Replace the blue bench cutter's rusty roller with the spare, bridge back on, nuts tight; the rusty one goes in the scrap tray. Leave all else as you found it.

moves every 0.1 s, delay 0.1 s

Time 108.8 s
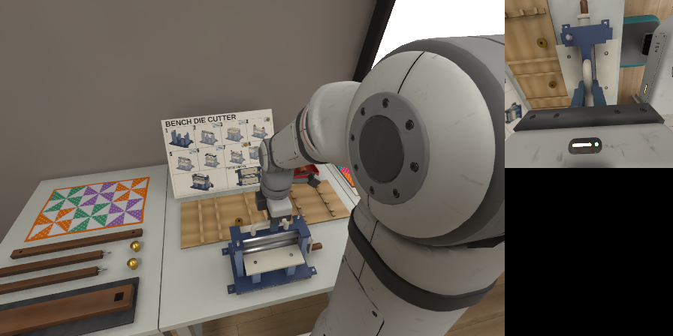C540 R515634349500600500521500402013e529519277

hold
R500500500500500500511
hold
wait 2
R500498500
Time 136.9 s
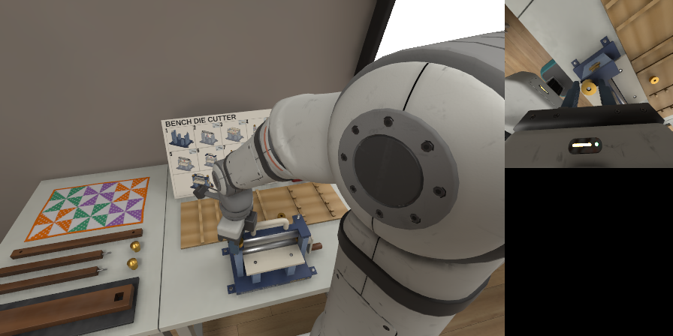C540 R492638338500600500509500600035e526519276

R500500500500437499500
R500500500500437499500
R500500501500438500500
R500499500500438500500
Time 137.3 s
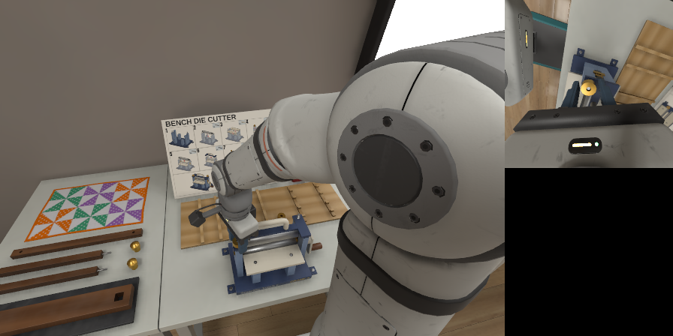C540 R492638338500600500427500569035e526519276

R500500500500438500500
R500500500500438500500
R501500500500438499500
R500500500501437499500
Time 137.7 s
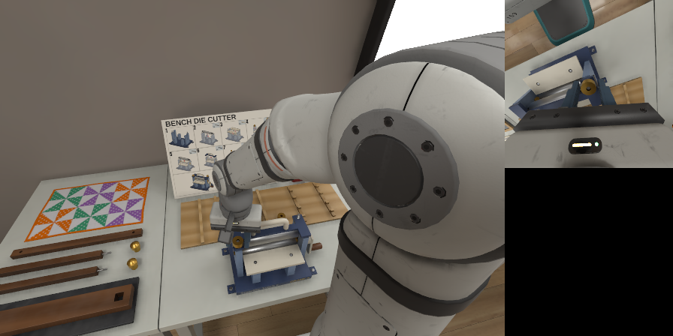C540 R492638338499600500400499498035e526519276

R500500500501437500500
R500500500500438500500
R500500500500438499500
R500500500500438499500
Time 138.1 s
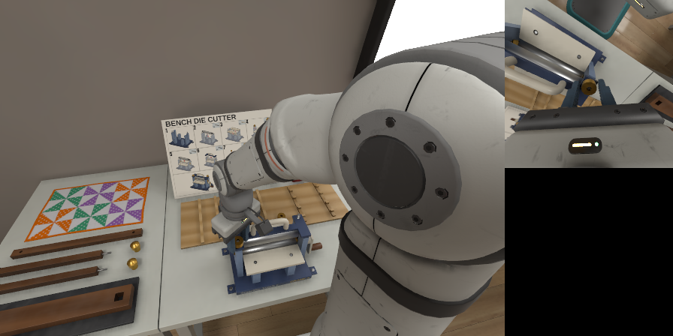C540 R492638338500600500449500414035e526519276

R500499500500438499500
R500499500500438500500
R500500500500437500500
R500500500501437500500
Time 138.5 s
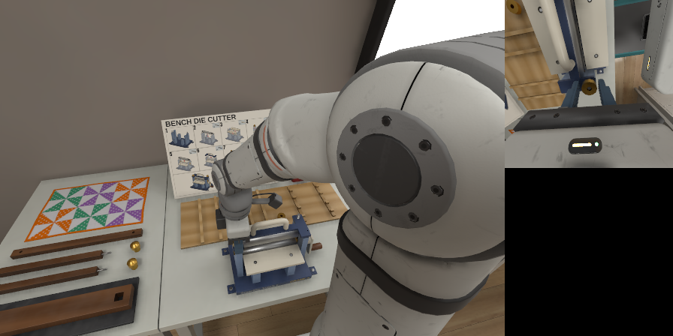C540 R492638338500600500536500407035e526519276

R500500500501438500500
R500500500500440500465
R500500500500447499500
R500500500500461500500
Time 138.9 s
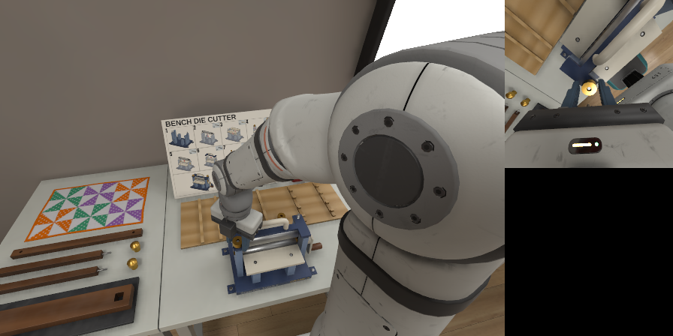C540 R492638338500600500595500468032e526519276

R500499500500492500500
R500500500500522500500
R500500500500545501500
R500500500500557501500
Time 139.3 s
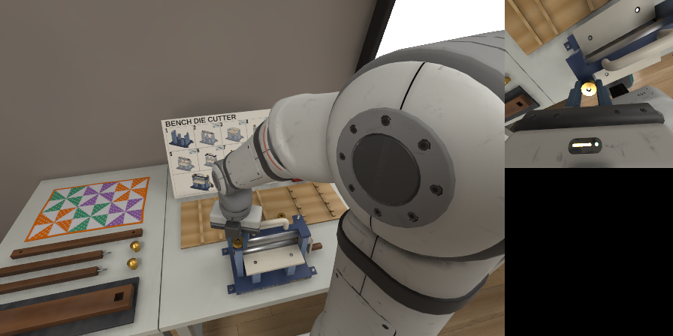C540 R492638338500600500595500468026e526519276

R500500500500561501500
R500500500500562501500
R499500500500562501500
R499500500500562501500
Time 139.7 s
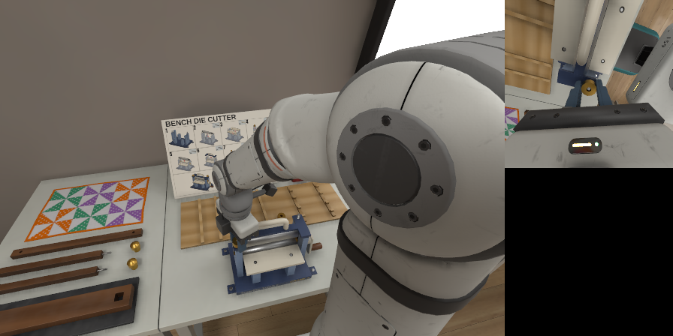C540 R493638338500600500535500407026e526519276

R499500500500563501500
R499500500500563501500
R499500501500562501500
R499500501500562501500
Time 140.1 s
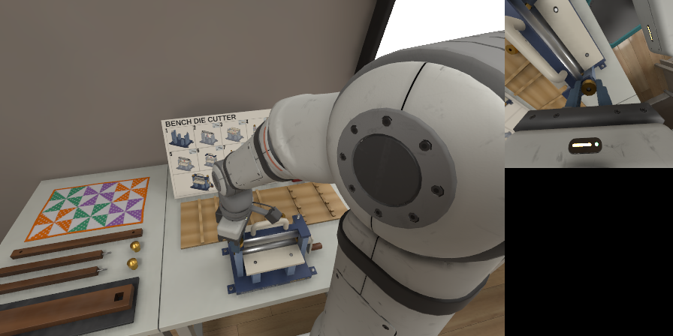C540 R493638338500600500449500414026e526519276

R499500501500562501500
R500500501500563501500
R500500501500563501500
R500500501500562501500
